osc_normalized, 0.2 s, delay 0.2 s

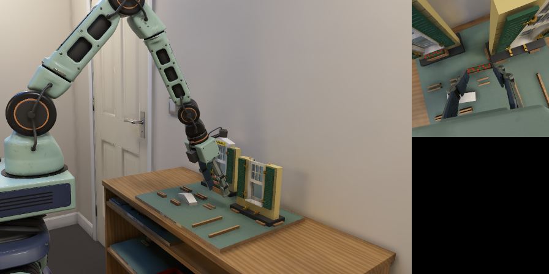R 560 -40 78, 42 1 -91, 2 -100 0, 67. Base. Camera -89 -934 451, 55 82 -18, 83 -55 3

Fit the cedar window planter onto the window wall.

[0.038, -0.234, -0.027, -0.002, -0.003, 0.021, 0.11, 0.000, 0.000, 0.000]
